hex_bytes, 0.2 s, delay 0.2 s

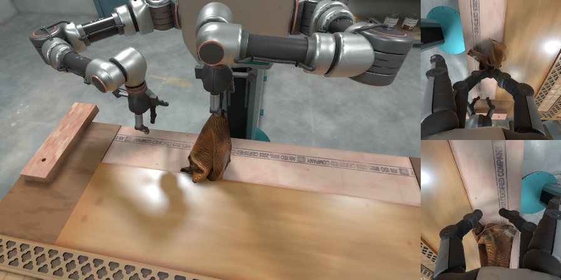R -241 627 613, 0 100 0, 28 0 96, 30, tips 0 -25 145, 23 101 131, 0 22 146, -23 101 131. L -5 496 535, 0 100 0, -22 0 -97, 1, tips 0 11 144, 23 -87 141, 0 -7 146, -23 -87 141. Base. Camera 1456, -4 76 65, 100 6 0

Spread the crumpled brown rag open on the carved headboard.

7F97FE8018028007F4C3580080080080080080080080080080080080077E82A5D87FF80263DFFF80080080080080080080080080080081A80E800800800
